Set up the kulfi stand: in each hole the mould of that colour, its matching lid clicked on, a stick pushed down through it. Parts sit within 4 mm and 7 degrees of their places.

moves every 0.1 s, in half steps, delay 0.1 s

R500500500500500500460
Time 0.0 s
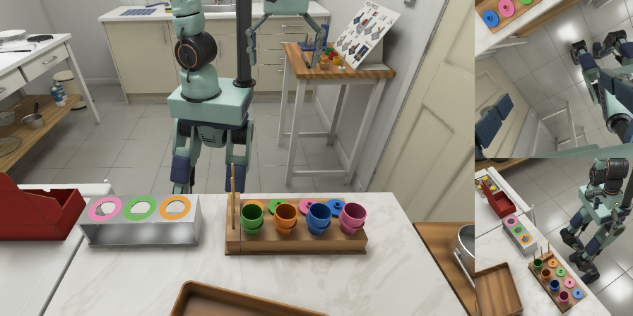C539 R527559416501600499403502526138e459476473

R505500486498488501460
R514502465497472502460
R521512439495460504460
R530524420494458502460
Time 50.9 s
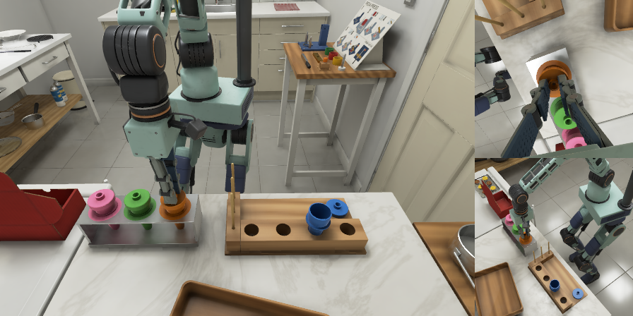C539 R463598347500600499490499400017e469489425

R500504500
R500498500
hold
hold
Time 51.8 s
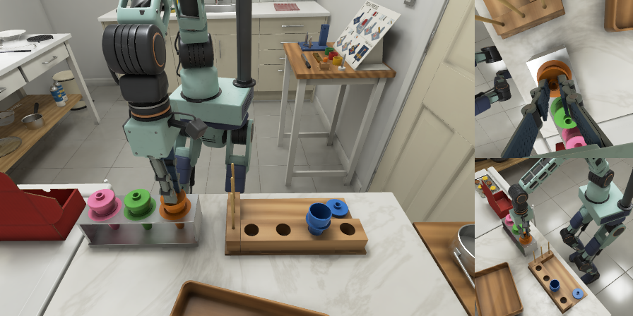C539 R463598347500600500491500400019e469489426

hold
R500496500
R503480500
R510462503500504500500
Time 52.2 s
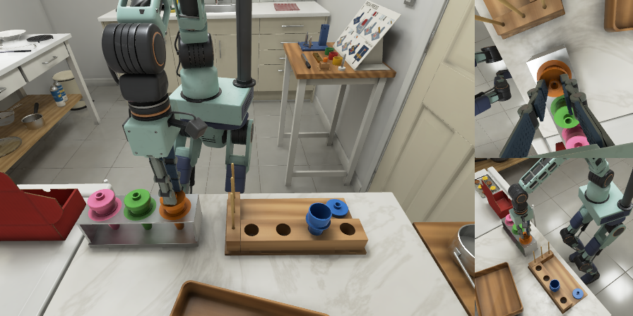C539 R463596347500600500490500400025e469489427

R535452506500520500500
R560454507500540500500
R579464508500550500500
R584474512500552500500
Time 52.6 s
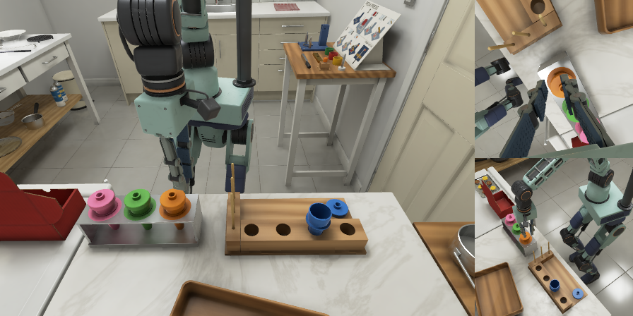C539 R472588348500600500470500405025e471487430

R584482512502554499500e538498514
R583490510500550497500
R568502507499532498500
R545510506500514500500
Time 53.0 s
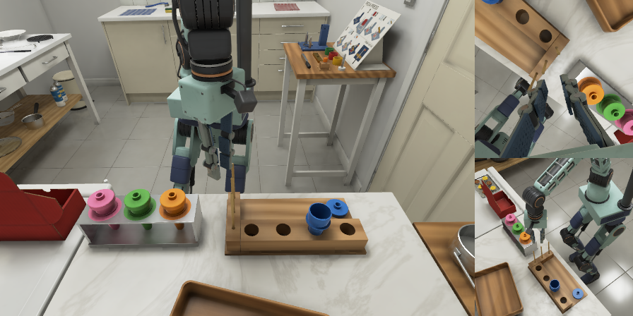C539 R492584351500600499436499423025e480486434

R522508503
hold
hold
hold
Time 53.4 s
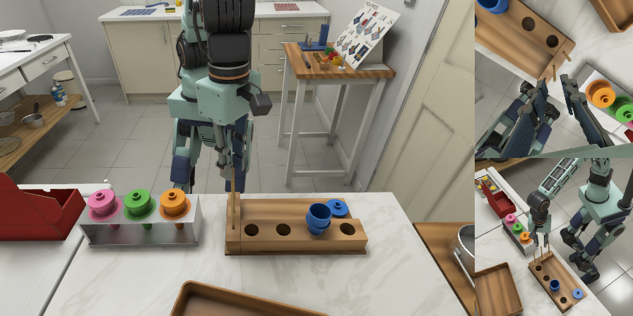C539 R495585351500600500435500424025e481486433

R497524500
R497546500
R499550498
R500540500
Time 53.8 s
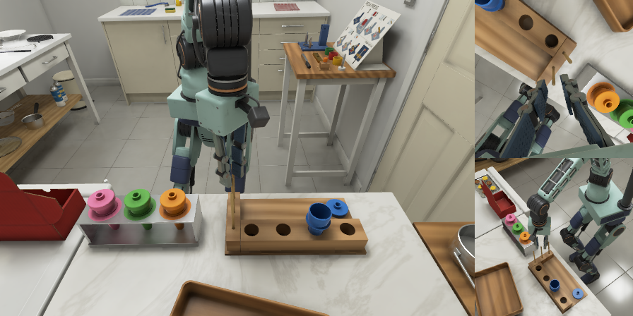C539 R494593351500600500435500424025e482488431

R500524500
hold
hold
hold
R500500500500500500474
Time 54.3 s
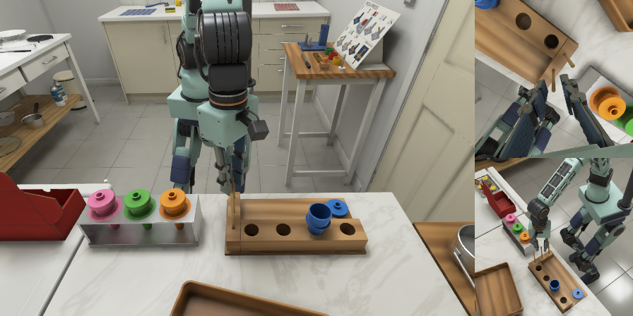C539 R494596351500600500435500424025e482488430

hold
hold
hold
hold
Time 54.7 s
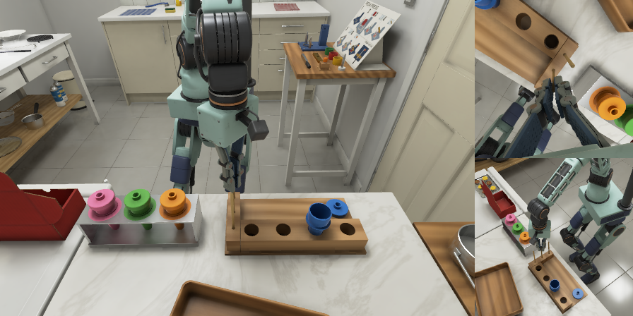C539 R494596351500600500435500424005e482488430

hold
hold
hold
R500484500
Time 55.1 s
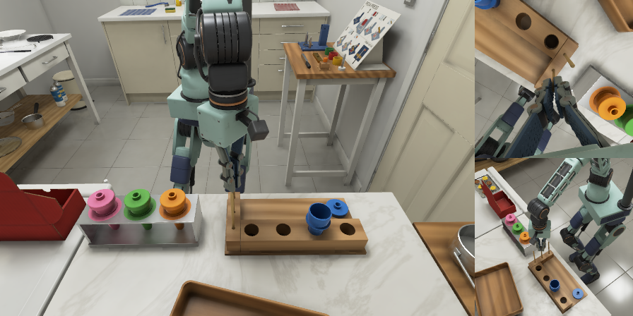C539 R494596351500600500435500424004e482489430

R500458500
R498430501
R493410500
R477404500
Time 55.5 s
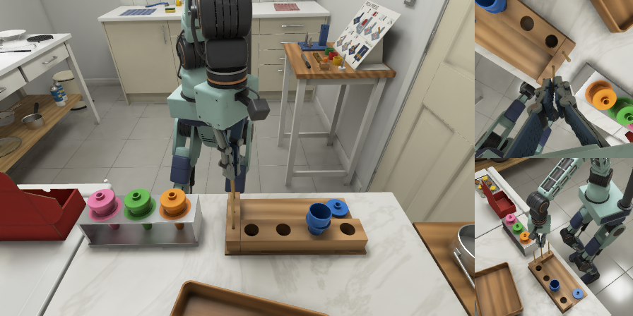C539 R494582351500600499435499424004e480486434

R457406500
R436418498
R419436496
R405456494
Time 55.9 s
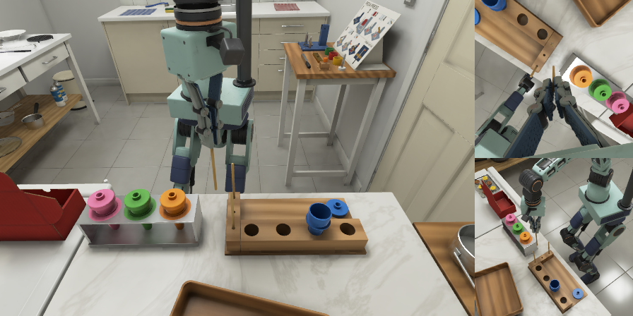C539 R481564350500600499435500424004e474483438

R398472494
R395484494
R394492495e482506486
R392496493
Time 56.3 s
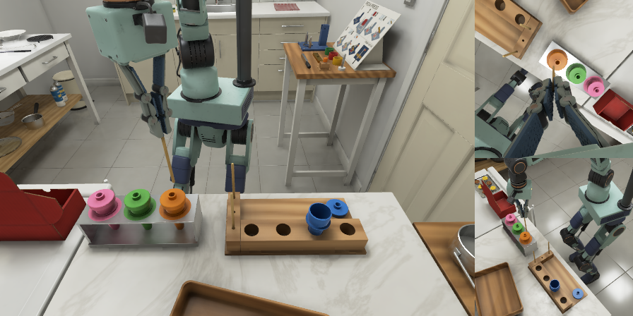C539 R458559349501600500435500424004e469484436

R394500495
R394502495
R395504494
R408508494
